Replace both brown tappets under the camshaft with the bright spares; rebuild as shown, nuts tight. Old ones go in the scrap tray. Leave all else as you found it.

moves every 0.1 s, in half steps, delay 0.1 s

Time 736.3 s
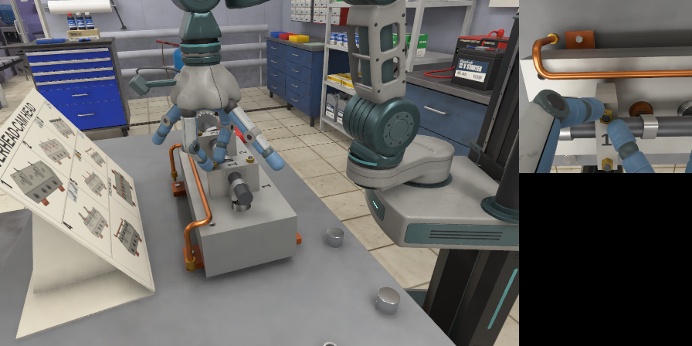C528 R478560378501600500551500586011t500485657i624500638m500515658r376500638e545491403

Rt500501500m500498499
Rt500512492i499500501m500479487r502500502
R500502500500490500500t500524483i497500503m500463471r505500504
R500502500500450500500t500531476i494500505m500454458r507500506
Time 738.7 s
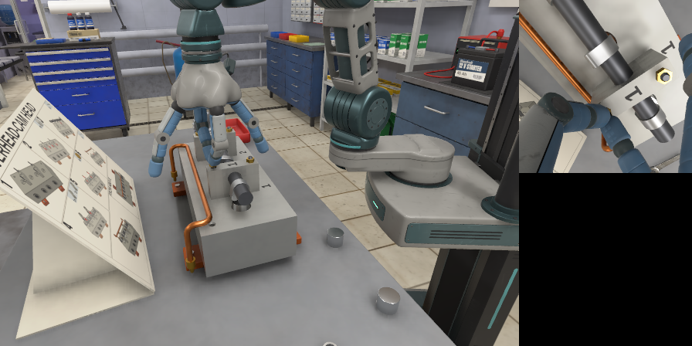C528 R478559378500600500554500416000t500492654i597500656m500507654r402500655e537492419

R500508500500376500500t500524481
R500506500500376500500t500517488i507500496m500472477r493500497
R500504500500392500500t500501498i518500489m500493494r483500491
R500502500500476500500t500490503i519500489m500511502r479500487
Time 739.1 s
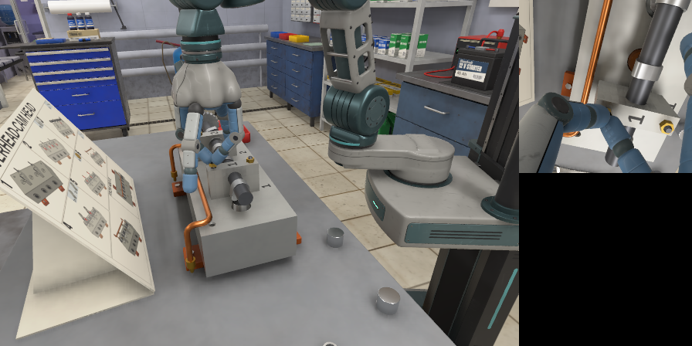C528 R478559378500600500599500489000t500492654i600500654m500507654r399500654e536493421

R498500500500566500500t500488504i515500490m500513504r480500486
R500500500500612500500i513500490m500512504r489500491
R500500500500622500500r493500494
R500500500500624500500
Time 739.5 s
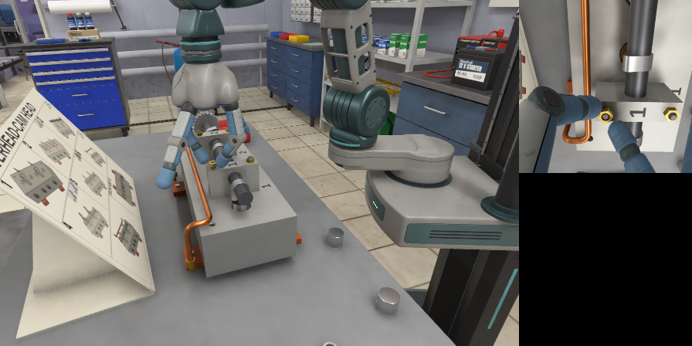C528 R478559378500600500584500446018t500481657i620500642m500518657r378500640e536492420

R500500500500622500500
R500500500500622498500
R500500500500622498500
R500500500500622498500
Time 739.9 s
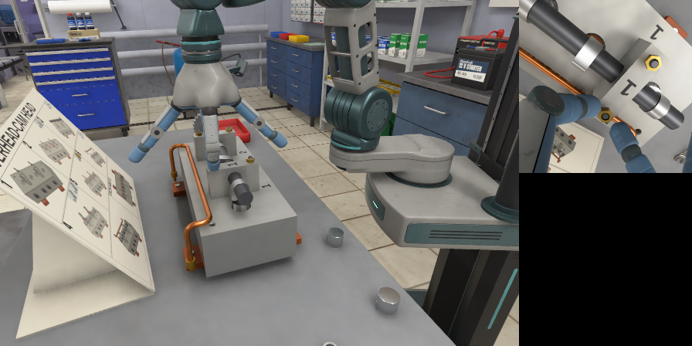C528 R478559378500600500521500402020t500480657i624500639m500519657r376500638e538492418

R500500500500620500500
R500500500500620500500
R500500500500622500500
R500500500500622500500
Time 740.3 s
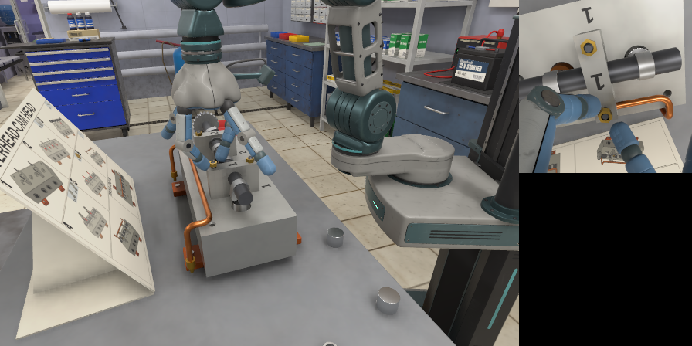C528 R478559378500600500429500430020t500480657i624500638m500519657r376500638e540491415

R500500500500620498500
R500500500500620498500
R500500500500622500500
R502500500500622500500
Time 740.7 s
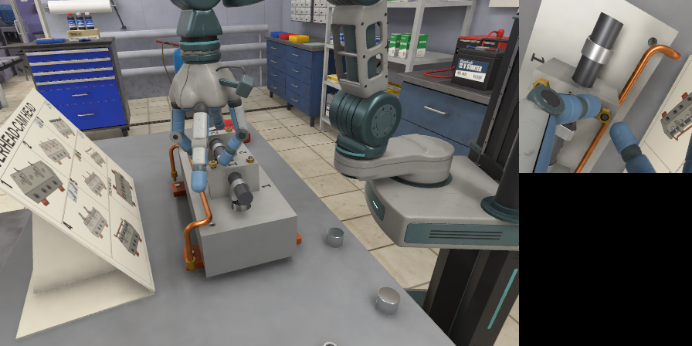C528 R478559378500600500401500512020t500480657i624500638m500519657r376500638e541491412

R502500500500622500500
R500500502500620500500
R500500500500620500500
R500502500500622500500
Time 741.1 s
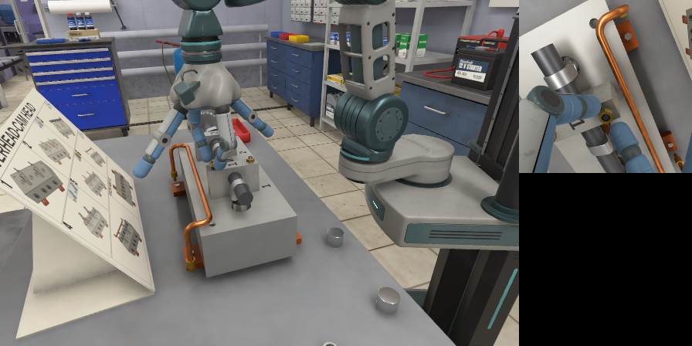C528 R478559378500600500447500585020t500480657i624500638m500519657r376500638e543490408

R500504500500622500500t500505500m500495500
R500504500500622500500
R500502500500612500500t500505500m500495500
R500500500500572500500t500505500m500495500
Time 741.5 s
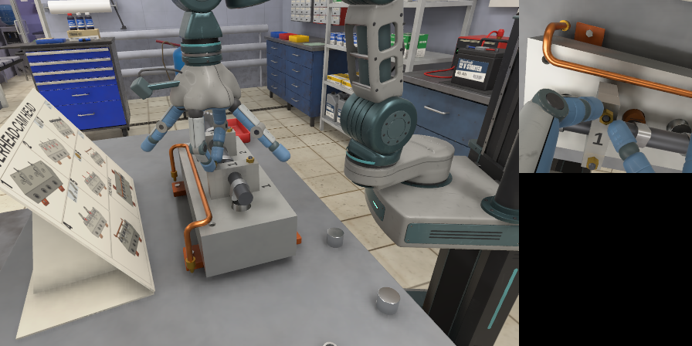C528 R478560378500600500533500594012t500484658i624500638m500516657r376500638e545490404

Rt500505500m500499500
Rt500506496m500489494r501500501
Rt500518487i497500503m500471480r504500503
Rt500528478i494500505m500457464r507500506
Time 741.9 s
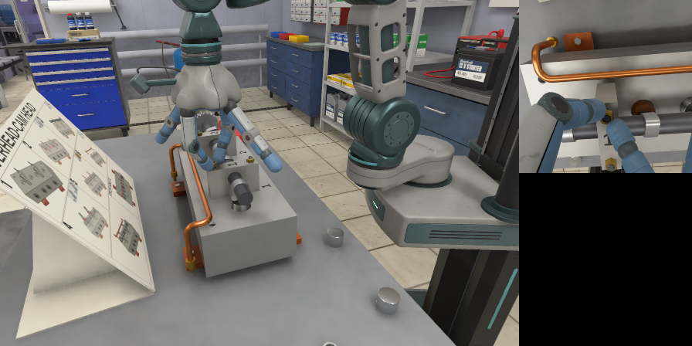C528 R478560378500600500552500585008t500487657i624500639m500514657r376500638e545491403

Rt500529478i493500506m500456460r507500506
R498504500500492500500t500523483i493500505m500464468r507500505
R498506500500450500500t500524482i493500505m500464467r507500505
R498508500500406500500i493500505m500463466r507500505
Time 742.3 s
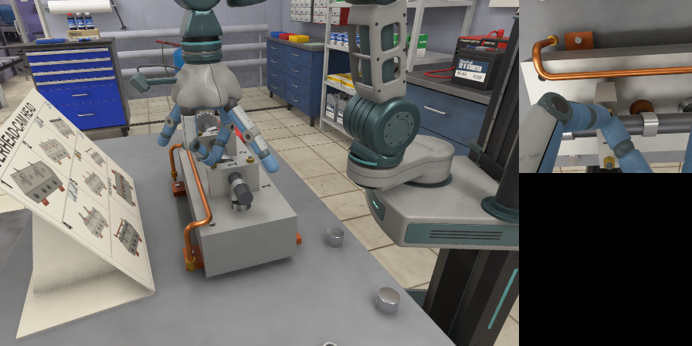C528 R478559378500600500547500588000t500493653i616500645m500507653r385500645e546490403

R498508500500382500500i493500505r507500505
R498508500500376500500i493500505r507500505
R498508500500376500500i493500504r507500504
R498508498500376500500i493500504r507500504
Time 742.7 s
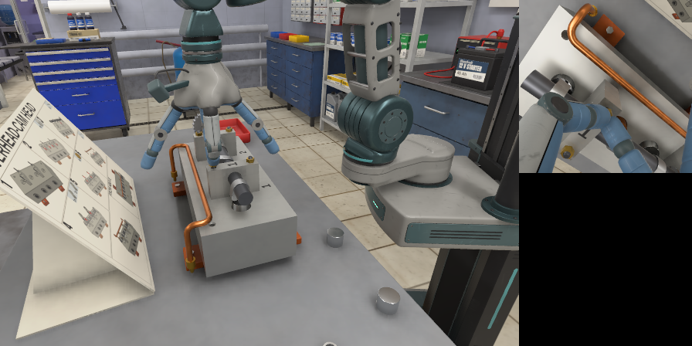C528 R478559378500600500466500594000t500493653i608500651m500507654r393500651e544490406

R498508498500376500500
R498508498500376500500i495500503r505500503
R500508498500376500500
R500508498500376500500
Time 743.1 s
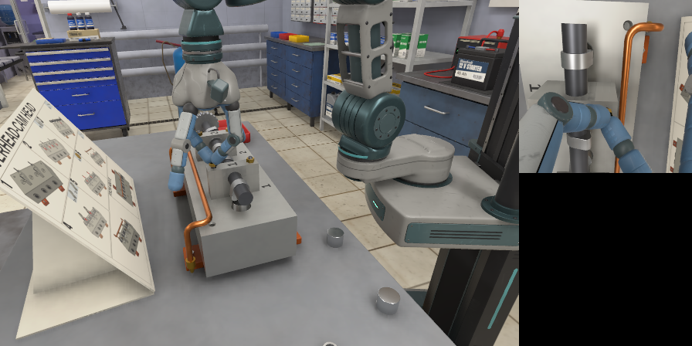C528 R478559378500600500405500532000t500493653i601500654m500507654r399500655e543490410

R500508498500376500500
R500508498500376500500
R500508498502376498500
R500508498502376498500
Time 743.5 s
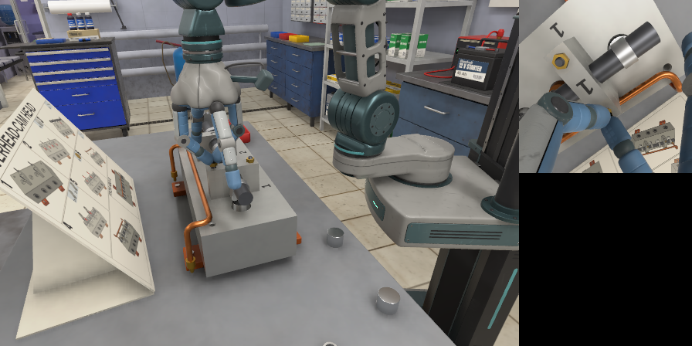C528 R478559378499600499416499446000t500493653i600500655m500507654r401500655e541491414

R500508498500376500500
R500508498500376500500
R500508498500376500500
R500508498502376500500
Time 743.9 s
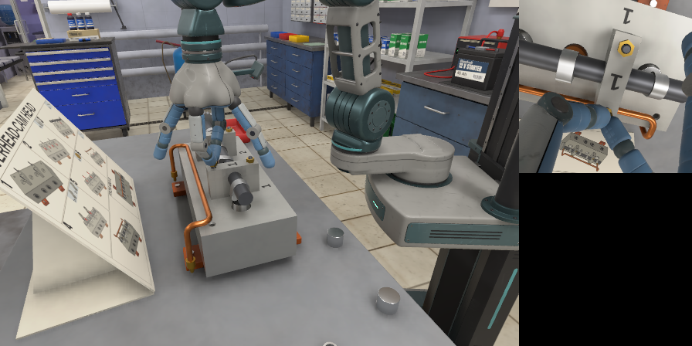C528 R478559378500600500490500401000t500493653i600500655m500507654r401500655e539491416

R502508498502376500500
R502508500500376500500
R500508500500376500500
R500508500500376500500i501500499m500464466r499500499
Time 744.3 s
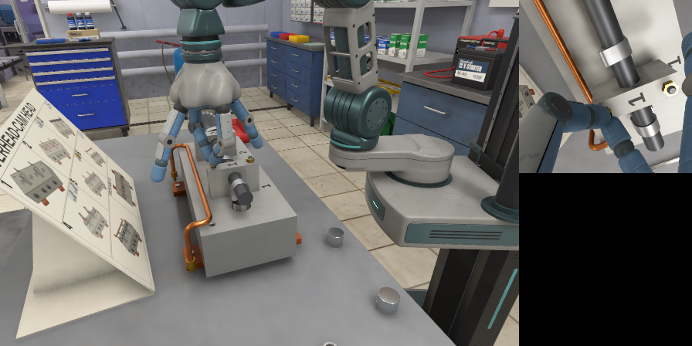C528 R478559378500600500563500422000t500493653i600500655m500507654r401500655e537492419

R500508500502376500500t500516489i507500496m500472478r493500496
R500504500502392500500t500501499i514500492m500493495r486500492
R500498500500470500500t500489504i515500491m500510503r483500489
R500490500500556500500t500487505i514500490m500513504r486500490
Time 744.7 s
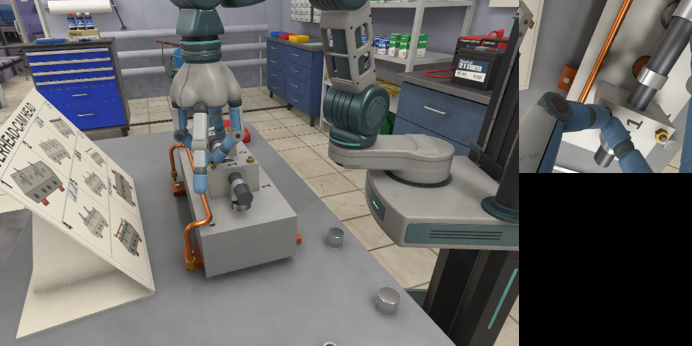C528 R478559378500600500600500500000t500492653i609500650m500507653r392500650e536493420

R500490500500600500500t500489504m500512504
R502496500500608500500t500496501i506500495r494500495
R500500500500608500500i506500495m500502501r494500495
R500500500500608500500i505500495
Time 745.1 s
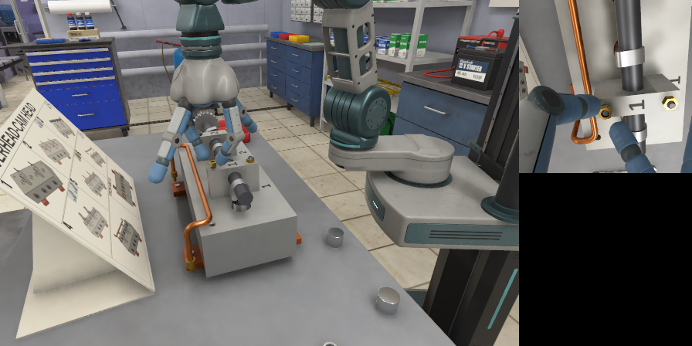C528 R478558378500600500577500436020t500480657i620500642m500519657r380500642e537492419

R500502500500608498500
R500504500500608498500t500505500m500495500
R500502500500608500500r499500499
R500500500500600500500t500505500m500495500
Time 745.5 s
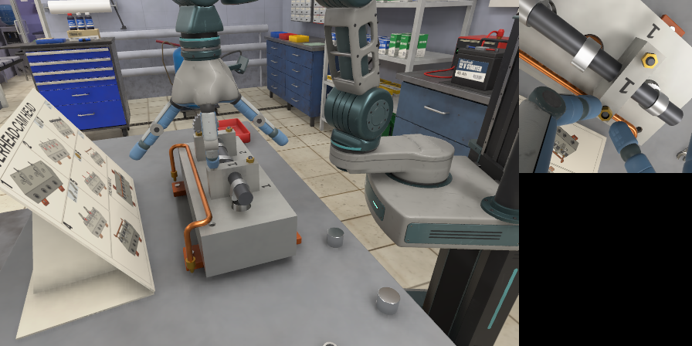C528 R478558378500600500508500400015t500483657i624500638m500517658r377500639e538492417

R500500500500564500500t500505500m500495500
Rt500505500m500495500
Rt500505500m500494500
Rt500505500m500494500
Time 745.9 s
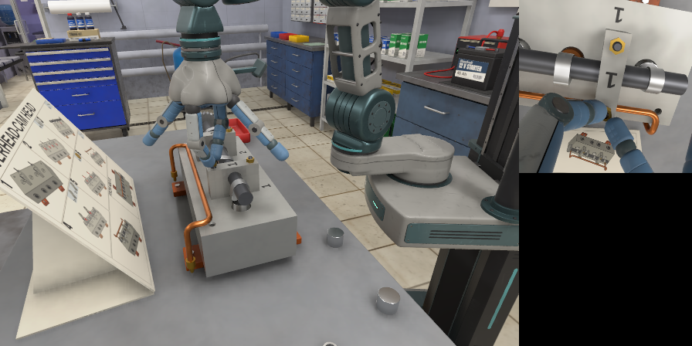C528 R478558378500600500470500405004t500489658i624500638m500512658r376500638e539491416

Rt500501499m500498499
R500500500500500500500t500507496i499500501m500490494r501500501
R500502500t500508496i497500502m500488493r503500502
R500500500500474500500i497500503m500488494r503500503
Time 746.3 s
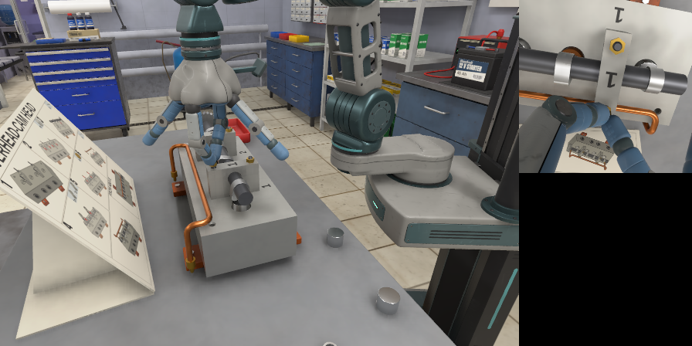C528 R478558378500600500470500405000t500492656i624500639m500508657r377500639e539491416

R500500500500426500500t500508496i496500503m500487493r504500503
R500500500500392500500t500509495i494500505m500486492r506500505
R500500500500380500500i495500504m500485492r505500504
R500500500500378500500t500510495i495500504m500484491r505500504
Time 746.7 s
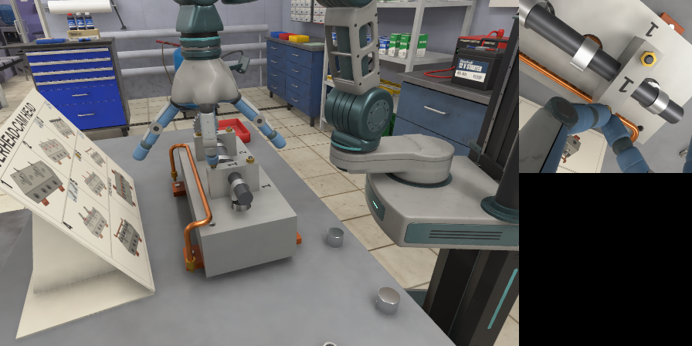C528 R478558378500600500526500403000t500493657i618500643m500507657r382500643e538491417

R500498500500378500500t500511494m500483490
R500498500500380500500i497500502m500482489r503500502
R500500500500380500500t500512493i497500502m500481488
R500498500500406500500t500513492m500480487r502500501
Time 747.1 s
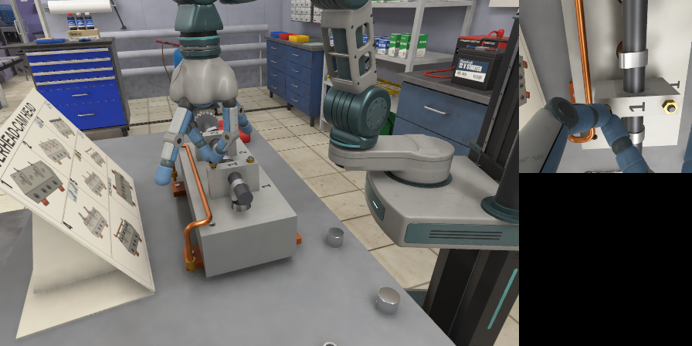C528 R478557378500600500592500460000t500493657i614500646m500507657r386500646e536492419

R500494500498452502500t500514492i498500501m500479486r502500501
R500488500t500514491i498500501m500478485r502500501
R502482502500500500500t500515491i498500501m500477484r502500501
R500482500t500516490i499500501m500476483r501500501
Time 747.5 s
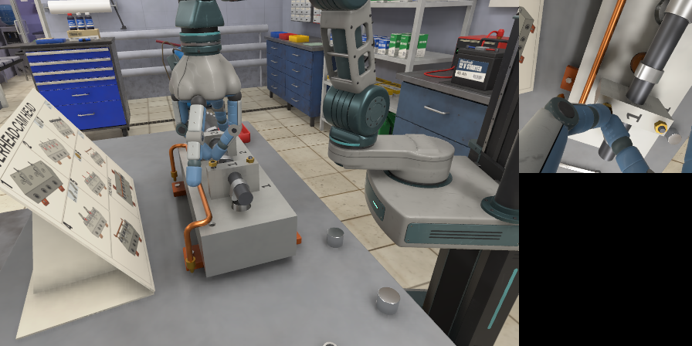C528 R478556378500600500600500491000t500494657i611500648m500507657r389500648e536492420

R500490500i499500501m500475482r501500501
Rt500517489i498500501m500474481r502500501
Ri498500501m500473480r502500501
Rt500515490i493500504m500476483r506500504
Rt500511493i493500504m500481487r507500504
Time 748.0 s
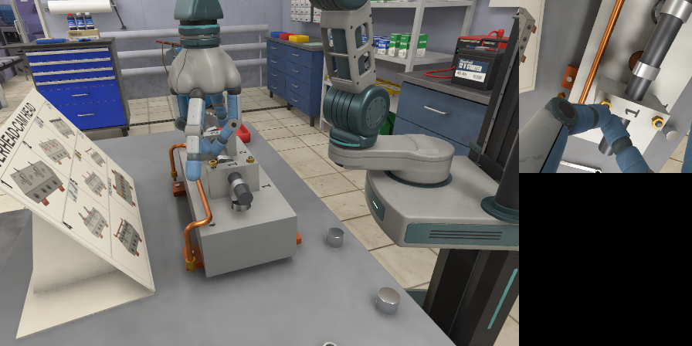C528 R478554378500600500600500491000t500494656i609500649m500506657r391500649e536492420

Rt500504495i500500501m500490491r500500501
Rt500491499i511500493m500506498r488500492
Rt500483501i514500490m500518501r486500490
Rt500483502i513500490m500519502r484500488
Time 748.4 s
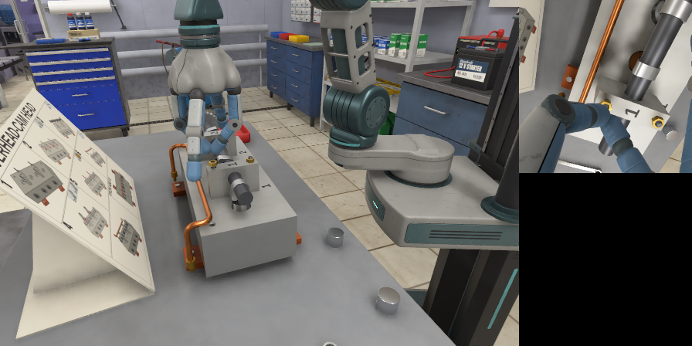C528 R478554378500600500600500491000t500492656i606500652m500507656r394500652e536492420

Rt500490502i511500491m500513502
Rm500505501
hold
Rt500501500
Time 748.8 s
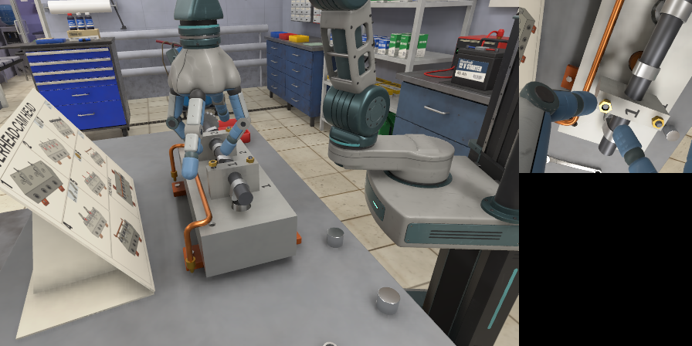C528 R478554378500600500600500491030t500475657i623500639m500524657r376500638e536492420

Rm500499500
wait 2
R500508500t500502499m500496498
R500516500t500513494i496500504m500480490r503500502
R500518500t500505498i499500500m500493497r501500501
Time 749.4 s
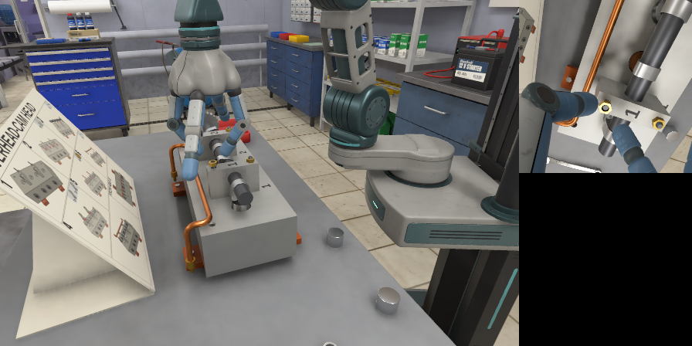C528 R478555378500600500600500491025t500478657i624500638m500522656r376500638e536492420

R500516500500498500500t500514493i496500504m500479489r503500503
R500510500t500496504i502500498m500508506r498500499
Rt500503499i500500499m500495498r501500501
Rt500491505i503500497m500512507r498500498
